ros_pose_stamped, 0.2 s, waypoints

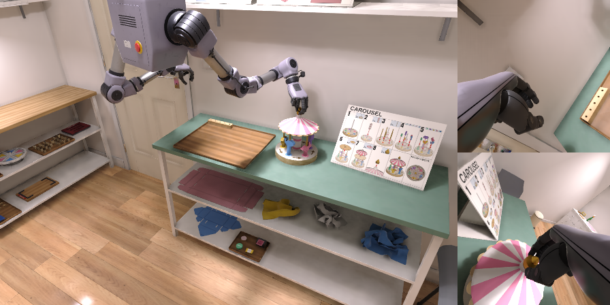R 544 -374 256, 1 0 -100, -38 -92 0, 20, tips 14 29 124, 22 65 125, 5 63 125, -12 43 56, -28 40 52. L 382 304 305, 36 12 -92, -93 13 -35, 25, tips 15 -27 124, 22 -67 125, 5 -67 125, -11 -40 66, -27 -37 59. Base. Camera -674 -1148 885, 58 62 -52, 71 -70 -4
right_pose: {position: {x: 0.5436, y: -0.3735, z: 0.2557}, orientation: {x: 0.981, y: -0.195, z: 0.003, w: 0.000}}
right_gripper: {position: 0.0201}
right_thumb: {thumb_x: 0.0140, thumb_y: 0.0289, thumb_z: 0.1241}
right_index: {index_x: 0.0220, index_y: 0.0645, index_z: 0.1254}
right_middle: {middle_x: 0.0050, middle_y: 0.0634, middle_z: 0.1248}
right_ring: {ring_x: -0.0118, ring_y: 0.0427, ring_z: 0.0557}
right_little: {little_x: -0.0276, little_y: 0.0395, little_z: 0.0517}
left_pose: {position: {x: 0.3815, y: 0.3037, z: 0.3045}, orientation: {x: -0.655, y: 0.730, z: -0.077, w: 0.178}}
left_gripper: {position: 0.0250}
left_thumb: {thumb_x: 0.0152, thumb_y: -0.0268, thumb_z: 0.1244}
left_index: {index_x: 0.0222, index_y: -0.0667, index_z: 0.1252}
left_middle: {middle_x: 0.0050, middle_y: -0.0668, middle_z: 0.1254}
left_ring: {ring_x: -0.0113, ring_y: -0.0403, ring_z: 0.0660}
left_little: {little_x: -0.0270, little_y: -0.0372, little_z: 0.0590}
base: {forward: 0.0000, left: 0.0000, turn_left: 0.000}

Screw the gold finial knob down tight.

right_pose: {position: {x: 0.5438, y: -0.3746, z: 0.2554}, orientation: {x: 0.981, y: -0.194, z: 0.001, w: 0.001}}
right_gripper: {position: 0.0049}
right_thumb: {thumb_x: 0.0170, thumb_y: 0.0429, thumb_z: 0.1201}
right_index: {index_x: 0.0220, index_y: 0.0605, index_z: 0.1234}
right_middle: {middle_x: 0.0050, middle_y: 0.0576, middle_z: 0.1222}
right_ring: {ring_x: -0.0116, ring_y: 0.0423, ring_z: 0.0559}
right_little: {little_x: -0.0276, little_y: 0.0405, little_z: 0.0507}
left_pose: {position: {x: 0.3817, y: 0.3034, z: 0.3047}, orientation: {x: -0.655, y: 0.730, z: -0.077, w: 0.178}}
left_gripper: {position: 0.0249}
left_thumb: {thumb_x: 0.0151, thumb_y: -0.0262, thumb_z: 0.1244}
left_index: {index_x: 0.0218, index_y: -0.0668, index_z: 0.1252}
left_middle: {middle_x: 0.0050, middle_y: -0.0673, middle_z: 0.1253}
left_ring: {ring_x: -0.0114, ring_y: -0.0403, ring_z: 0.0661}
left_little: {little_x: -0.0272, little_y: -0.0371, little_z: 0.0590}
base: {forward: 0.0000, left: 0.0002, turn_left: 0.000}
